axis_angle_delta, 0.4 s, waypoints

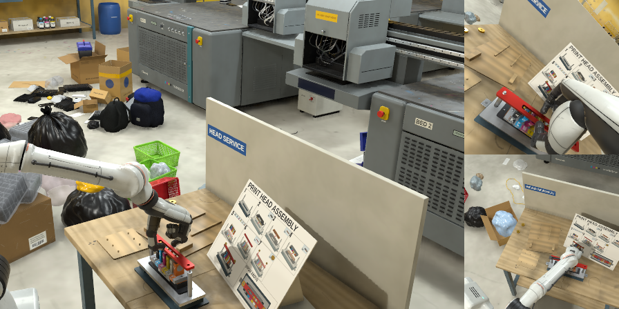R 575 -16 134, -3 -8 -100, 96 26 -5, 10, tips 25 44 156, 25 86 157, 9 64 89, -14 61 80, -31 59 72. Base. Camera 229 -1426 1055, 33 86 -39, 94 -35 3

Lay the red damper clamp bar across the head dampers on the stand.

position: 0.2 0.1 -0.3; rotation: 0.77 0.17 0.61 1.1; gripper: 0.0; thumb: 0.2 1.5 -0.7; index: 0.3 -1.2 -0.7; middle: 0.0 0.0 0.0; ring: 0.0 0.0 0.0; little: 0.0 0.0 0.0
base: 0.0 0.0 0.0
